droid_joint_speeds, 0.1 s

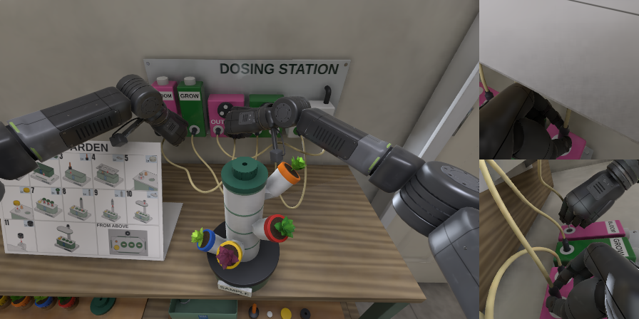R joints 88 19 -76 64 93 -38 -65, 698 15 195, 67 14 -73, -2 98 17, 2, tips 16 35 125, 16 58 125, 7 45 63, -10 43 55, -22 42 51. L joints 101 33 -91 72 75 -62 -82, 701 226 194, 76 42 -49, 4 73 69, 2, tips 15 -35 124, 16 -59 125, 7 -45 63, -10 -43 56, -22 -42 50. Torso joints 246. Base. Head 0 33. Camera 126 1 547, 79 0 -61, 0 -100 0

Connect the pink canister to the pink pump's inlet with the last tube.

[0.05, -0.05, -0.06, -0.07, -0.09, 0.01, 0.21, 0.99, 0.000, 0.000, 0.000, 0.000, 0.000, 0.000, 0.000, 0.000, 0.000, 0.000, 0.000, 0.000, 0.000, 0.000, 0.000, -0.02, -0.07, 0.04, -0.16, 0.05, 0.01, -0.03, 1.00, 0.000, 0.000, 0.000, 0.000, 0.000, 0.000, 0.000, 0.000, 0.000, 0.000, 0.000, 0.000, 0.000, 0.000, 0.000, 0.000, 0.000, 0.000, 0.00, 0.00, 0.00]
